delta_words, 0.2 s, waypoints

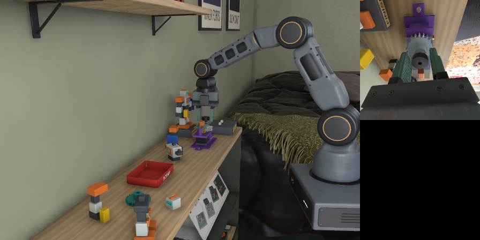R 94 313 1242, -1 100 0, 98 1 -22, 37. Camera 414, 0 25 97, 100 2 0

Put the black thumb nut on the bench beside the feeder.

R right 0 tipaway 0 close 37
